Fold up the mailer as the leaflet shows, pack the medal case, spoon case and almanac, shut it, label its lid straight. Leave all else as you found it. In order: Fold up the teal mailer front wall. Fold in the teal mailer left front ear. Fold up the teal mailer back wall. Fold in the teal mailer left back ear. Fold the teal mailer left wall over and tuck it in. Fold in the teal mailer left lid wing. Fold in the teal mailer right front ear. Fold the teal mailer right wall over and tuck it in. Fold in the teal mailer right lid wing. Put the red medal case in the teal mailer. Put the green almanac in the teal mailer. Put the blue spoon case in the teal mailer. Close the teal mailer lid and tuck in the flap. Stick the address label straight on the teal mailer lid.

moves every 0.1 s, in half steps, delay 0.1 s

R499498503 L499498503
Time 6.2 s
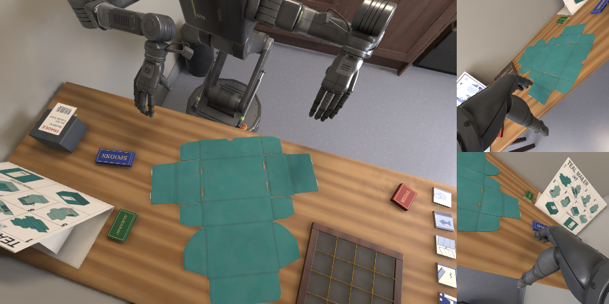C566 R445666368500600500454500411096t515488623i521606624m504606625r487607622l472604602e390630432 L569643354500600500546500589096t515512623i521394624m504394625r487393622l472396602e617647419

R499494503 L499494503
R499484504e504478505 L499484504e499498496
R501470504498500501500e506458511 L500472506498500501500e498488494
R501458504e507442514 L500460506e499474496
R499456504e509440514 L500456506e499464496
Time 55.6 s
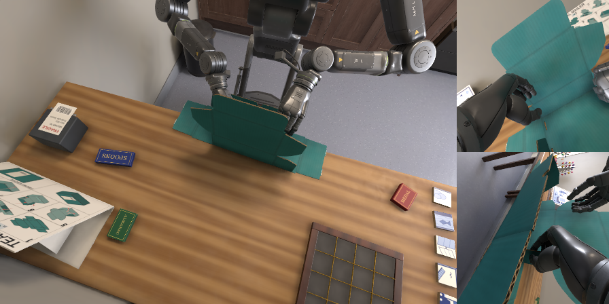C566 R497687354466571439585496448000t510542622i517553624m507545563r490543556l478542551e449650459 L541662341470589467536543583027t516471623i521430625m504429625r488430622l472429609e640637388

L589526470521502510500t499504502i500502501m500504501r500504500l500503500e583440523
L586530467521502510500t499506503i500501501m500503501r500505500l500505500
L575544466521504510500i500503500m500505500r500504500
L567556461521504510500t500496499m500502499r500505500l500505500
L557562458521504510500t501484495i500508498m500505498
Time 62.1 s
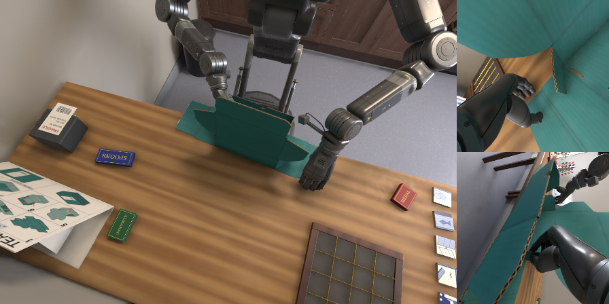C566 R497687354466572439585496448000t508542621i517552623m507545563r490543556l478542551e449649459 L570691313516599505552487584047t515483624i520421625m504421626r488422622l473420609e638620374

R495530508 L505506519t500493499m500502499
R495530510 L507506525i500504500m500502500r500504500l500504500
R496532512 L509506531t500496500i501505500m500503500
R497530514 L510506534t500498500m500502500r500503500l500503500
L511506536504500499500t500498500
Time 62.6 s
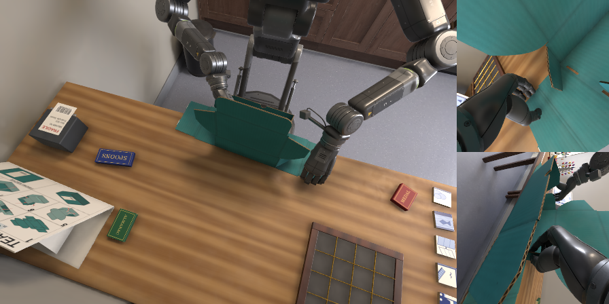C566 R497688354466572439585496448000t508542621i517552623m507545563r490543556l478542551e449650459 L572691318516599505552488584036t515475624i520423625m504424625r488427622l473425609e642620376

L507506531t500498500i501505500m500503500r500503500l500503500
L505508526t500498500
L502502516l500502500
L499492509
L495482504503500503500
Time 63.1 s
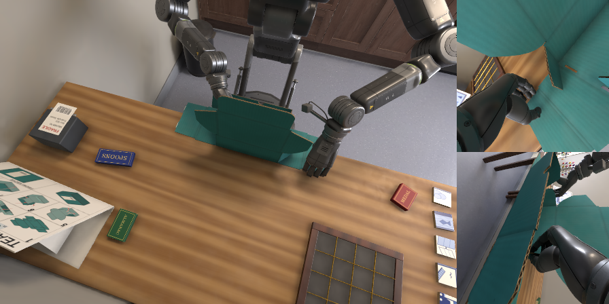C566 R497688355466572439585496448000t508542621i517552623m507545563r490543556l478542551e449650460 L574691324516599506552487585031t516472624i521426625m504427625r488430622l472428609e646620378

L494474500502498510500
L494476500501494519500t500497499i500504499m500502499r500503500l500503500
L492484503500490530500t500496499m500503499
L491490505500488536500t499499501i500504500m500504500r500505500l500504500
L489494506500488536500i500508501m500509501r500506500l500505500
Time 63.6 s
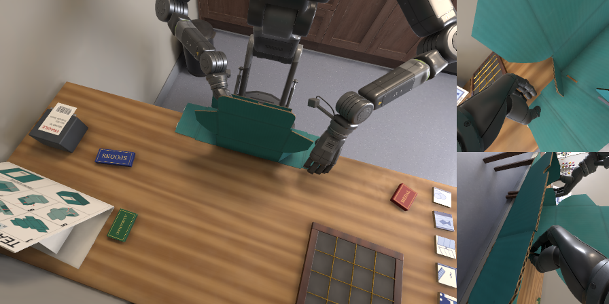C566 R497688355466572439585496448000t508542621i517552623m507545563r490543556l478542551e449650460 L572686325499600507549495587024t516469623i521431625m504430624r488433622l472431609e650619381

L489494506500488536500t500500501i500509501m500510501r500506500l500505500
L489494506501488538500t500497500i500505500m500505500l500504500e526500525
L492494507500490536500t500496500i500505500m500505500r500504500l500504500
L491494505500490536500t500496500
L491494505501490532500t500496500i500503500m500503500l500503500
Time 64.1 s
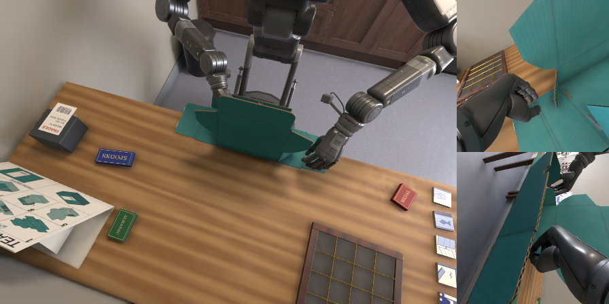C566 R497688355466572439585496448000t507542621i517552623m507545563r490543556l478542551e449650460 L569684327467594505539509591012t515467624i521440626m504440626r488441622l472438609e657620388

L493498505500492523500t500497499i500503499
L494498502500496513500t501494498i499504498m500503499
L496500499499498504500t500499500i499500500m500501500
Li500498501
Lm500499500
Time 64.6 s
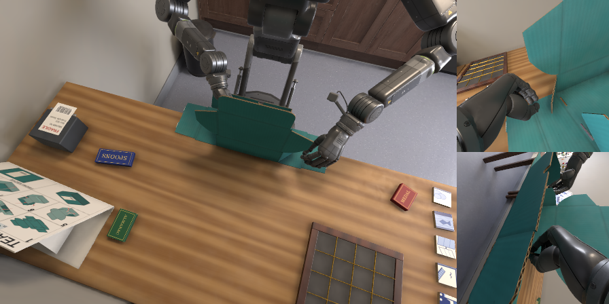C566 R497688355466572439585496448000t507542621i517552623m507545563r490543556l478542551e449650460 L567683327453588503533514593004t515463623i520444625m504444625r488442622l472440609e659622392

hold
hold
hold
L497500497
L494500496
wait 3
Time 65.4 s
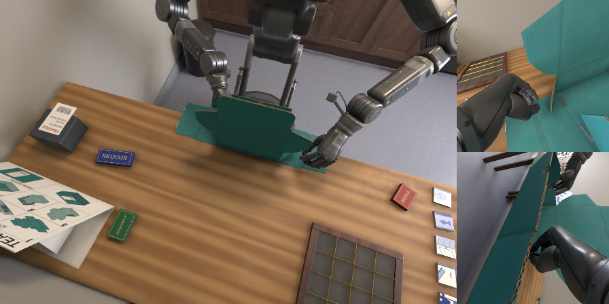C566 R497688355466572439585496448000t507542621i517552623m507545563r490543556l478542551e449650460 L567684327453588503533514593006t515464624i521442626m504443625r488442622l472440609e659622392

L486500503
L472500510497502499500
L459500521494506496500
L455498529490508491500
L453496534484512487500
L453496534479512484500
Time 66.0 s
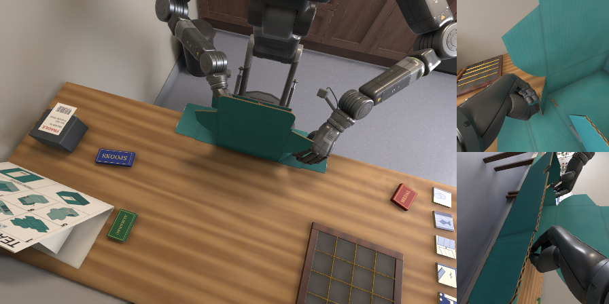C566 R497688355466572439585496448000t507542621i517552623m507545563r490543556l478542551e449650460 L560683331455590501537517591006t515464624i521442626m504443625r488442622l472440609e656627392

L452498531476508486500
L450500527472502487500
L448504526469496492500
L444508522470490498500e452570543
L442510517470486500500i501494501e441572549
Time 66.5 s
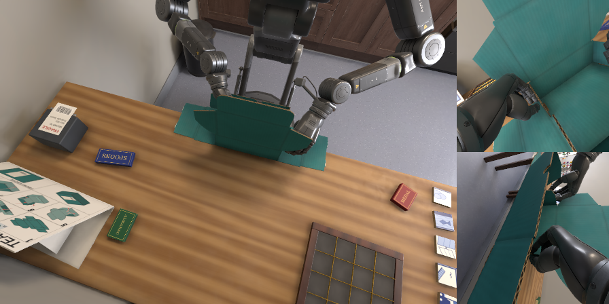C566 R497688355465572440585497447000t507540622i517550623m507545563r490543556l478542551e449650460 L551683337468593481542532585003t515464624i520447624m504443625r488442622l472440609e649638398

L447510511472484500500i502493502e436568551
L450512508476482498500i502492503e432560548
L453510505480484499500e435548539
L462510506489492500500i502492502
Li503493502
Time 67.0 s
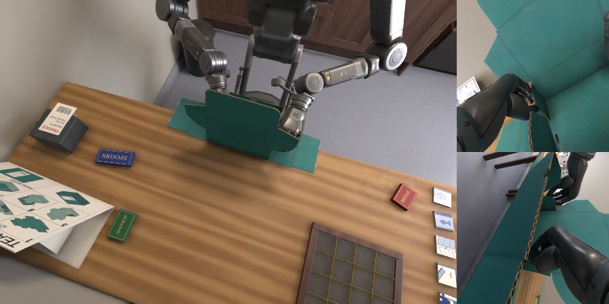C566 R496687355464571440585497447000t509539622i516553624m507545563r490543556l478542551e449650460 L543684337474585454529552581005t515464624i520445625m504443625r488442622l472440609e635653409

L477506506
hold
Li503495502
R510528509 L477506508
R510524509 L480504509i504495502
R509520507 L484502510
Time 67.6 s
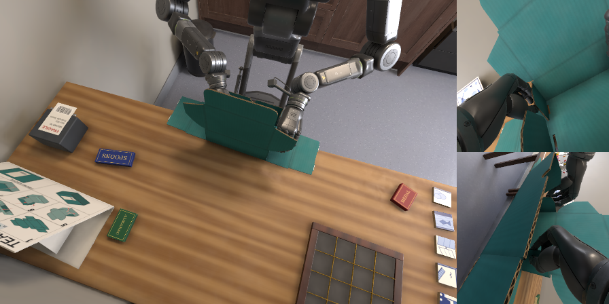C566 R496687355464571440584497446000t509539623i516554624m507545563r490543556l478542551e449650460 L542684337475584452527554580006t515464624i520442626m504443625r488442622l472440609e633654411

R509516507 L485502512
R509512507 L488500513i503497501
R511508507 L490500512
R510506505 L493500509i502498500
R505506502 Li500499500
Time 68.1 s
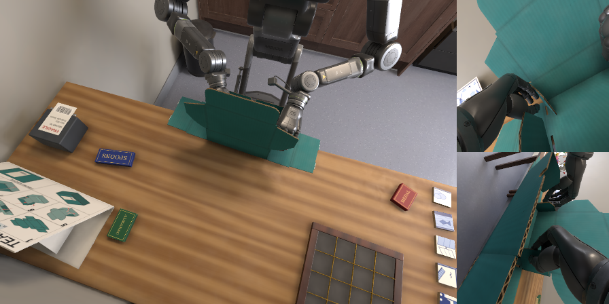C566 R496687356465572441585498447000t510540622i517553624m507545563r490543556l478542551e449649460 L542684338474584453528553580007t515464624i523440627m504443625r488442622l472440609e634654411

L502500499i499500499
hold
Li499501500
hold
Li500501500
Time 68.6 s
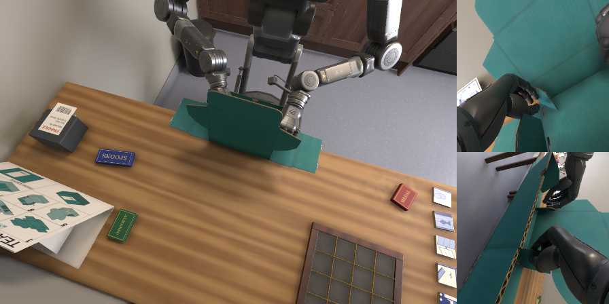C566 R497687356465573441585498447000t510540622i517553624m507545563r490543556l478542551e449649460 L542684339474584453529553580007t515464624i522441626m504443625r488442622l472440609e635654411

Li500501500
Li499501500
L502502499
hold
hold
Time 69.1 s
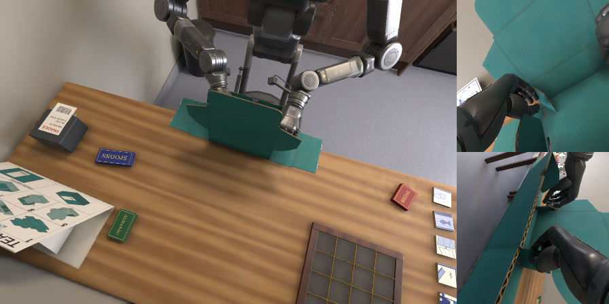C566 R497687356465573441585498447000t510540622i517553624m507545563r490543556l478542551e449649460 L542684339474584453529553580005t515464624i521443626m504443625r488442622l472440609e635654411

L502500499
hold
hold
R502510499 L489500506504508501500
R502514499 L476502511509516501500i500499499
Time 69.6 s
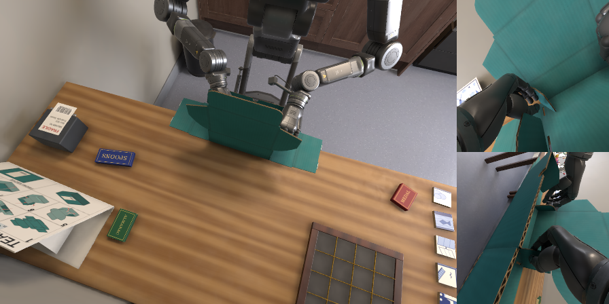C566 R497687356465573441585498447000t510540622i517553624m507545563r490543556l478542551e449649460 L542684339474585453529553580005t515463624i521443626m504443625r488442622l472440609e635654411

R503516501 L467502508
R501518502 L465502502500504500500
R500520500 L468502499496498499500
R500522500 L475502496493496498500
L485502495496496499500t500498499i500499500
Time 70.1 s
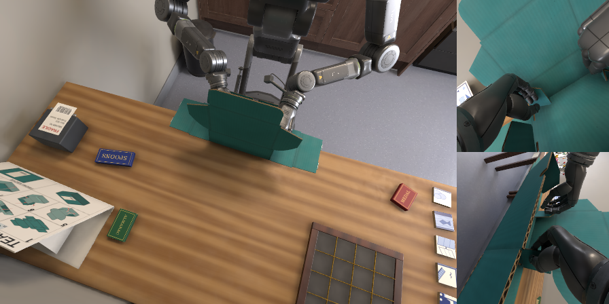C566 R497687356466572440585497447000t510540622i517553624m507545563r490543556l478542551e449649460 L535684341471586457534551579005t515464624i521443625m504443625r488442622l472440609e631655409

L494502496t501494498i500501500m500501500
Li500502500
Lt500496499
R498522501
Lt499506502i500499501m500497501
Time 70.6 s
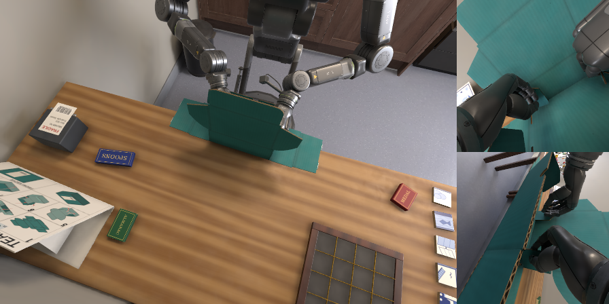C566 R497687356466572440585497447000t510540622i517553624m507545563r490543556l478542551e449650460 L533685340472585455533553578000t516458622i521444625m504445625r488442622l472440609e628656410

hold
L500502494m500496501
hold
hold
hold
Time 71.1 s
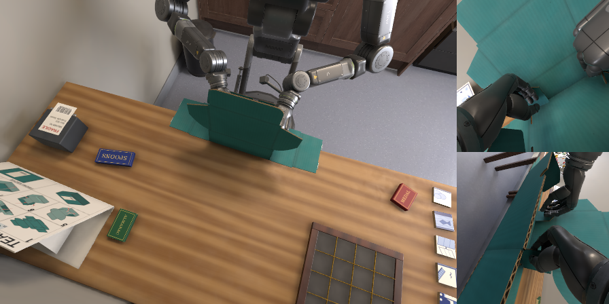C566 R497687356466572440585497447000t510540622i517553624m507545563r490543556l478542551e449650460 L533685340472585455533553579006t515464624i521443626m504443625r488442622l472440609e628656410

R498518501 L504488505507504495500t500502501i500498500m500496501r500499500l500498500
R498514501 L511472513514506493500t500503501i500497500m500495501r500498500l500497500
R500512500 L523446517512506493500t500503500i500497500m500494500r500497500l500496500e537472467
R500510500 L533430515506504498500m500496500l500498500e546468475
L559434510496502499500t500505500i500495500m500495500r500495500l500495500
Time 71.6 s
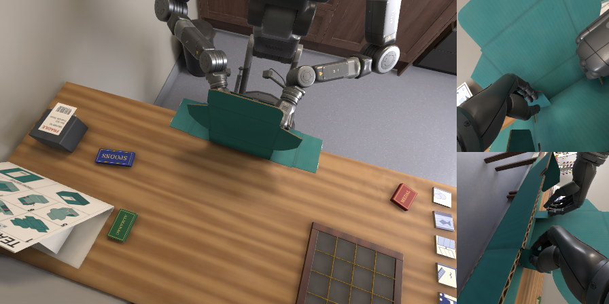C566 R497687356466573440585497447000t510540622i517553624m507545563r490543556l478542551e449649460 L535679343474588461537546581012t515466625i521440626m504438626r488440622l472437609e632653406

L583454506487500500500t500502500i500497500m500500499r500498500l500498500
L601480503485500499500t500507500i500493500m500496500r500493500l500494500
L606500504482500498500t500502500i500498500m499500500r500498500l500498500
L598528517483500500500t500507500i500494500m500495500r500494500l500494500e583458563
L583552534486500503500t500502500i500499500m500499500r500499499l500498500
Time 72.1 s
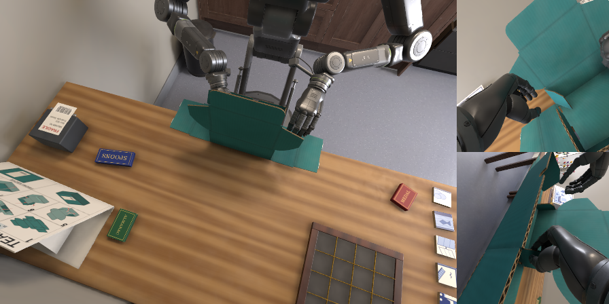C566 R497687356466573441585497447000t510541622i517553624m507545563r490543556l478542551e449649460 L557669344474584453537554575024t515472625i521434626m504433625r488433622l472431609e653642412

R499510503 L572568544487500505500t500507500i500494500m500494500r500494499l500494500
L567572548488500507500t501501500i500499500m500499500r500499500l500499500
L565578551489500506500t501506500i500494500m500494500r500494500l501494500e517494592
L565576551489498504500t500501500i500499500m500499500r500499500l501499500e511490571
L565576549489498504500t500506500i500494500m500494500r500494500l500494500e510488545
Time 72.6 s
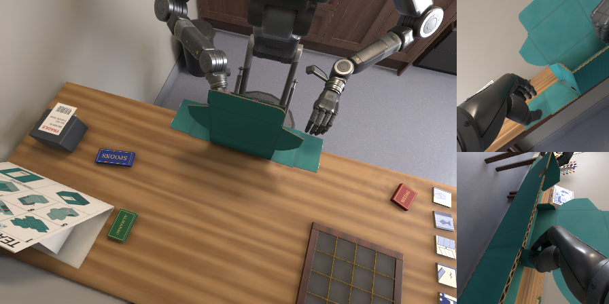C566 R497687356466573441585497447000t510541622i517553624m507545563r490543556l478542551e449649460 L576686355470577443535564569034t515478625i521428626m504428625r488428622l472426610e664638434

L561576546489500506500t500501500i500499500m500499500r500499500l500499500
L543578529493502505500t500506500i500494500m500494500r500494500l500494500
L524580508495502504500t500511500i500490500m500490500r500490500l500490500
R499514498 L503576484t500516500i500485500m500485500r500485500l500487498
R499516498 L490564467t500517500i500483500m500483500r500484500l500487496
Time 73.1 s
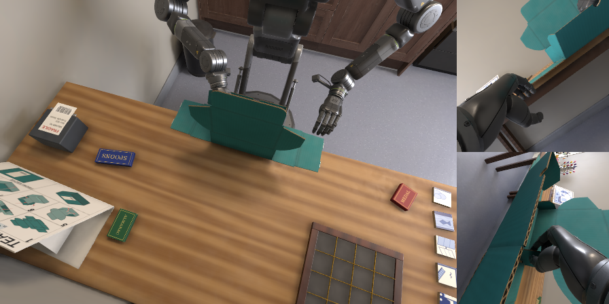C566 R497687356466573441585497447000t510541622i517553624m507545563r490543556l478542551e449649460 L589706364467571437532571563051t515486625i521420626m504420626r487419622l472416610e664638439

R498516501 L484532455t500515500i500487500m500485500r500485500l500489496
R498516501 L482496451i500492499l500494498
L487458464503498501500l500496498
L494432483503500503500
L496420495504500505500i500499500
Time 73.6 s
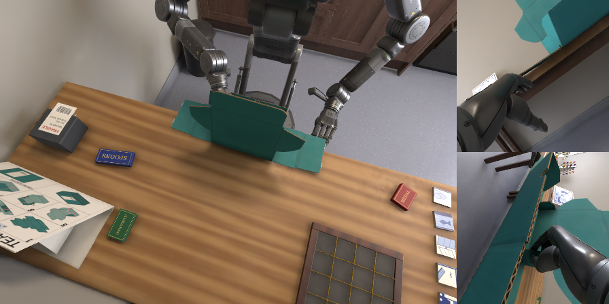C566 R497687356466573440585497447000t509541622i517553624m507545563r490543556l478542551e449649460 L586711355467571437531571563091t515507625i521401625m504400626r487400622l472401605e659644434

L492420496502500506500
L479424501503498508500e516484522
L467430508503496509500m501499499
L456434514506496511500
L450438516506496511500
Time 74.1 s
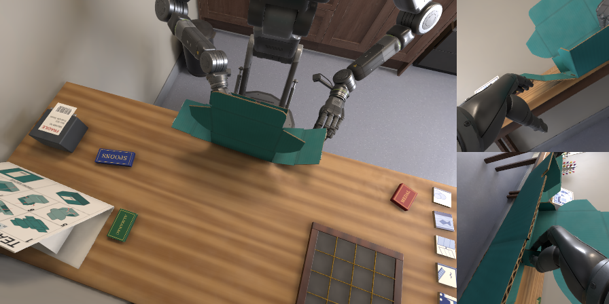C566 R497687356466572440585497447000t509541622i517553624m507545563r490543556l478542551e449650460 L583691356464571439526570566091t515507625i521401625m504400625r487399622l473402606e664638439

L443448519509494512500
R496518501 L438456523511492513500
R496524501 L432464523512492515500m499500501
R496530501 L429468522514490514500i500498500e457536505
R496534501 L428476518517488513500e445544501
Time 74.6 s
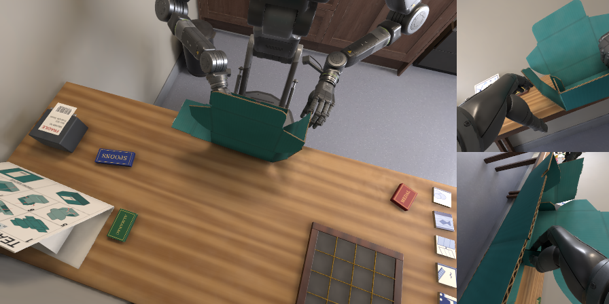C566 R497687356466572440585497447000t509541622i517553624m507545563r490543556l478542551e449650460 L568678361459571443514567573091t515507625i521401625m504399625r487399622l473402605e658644444

R496538501 L427484505519486510500i501499500m500501500e434550499
L434492477514492503500e435546475
L444494450511500496500e449532442
L453500447510508486500e466518425
L457504463511514479500i503501500
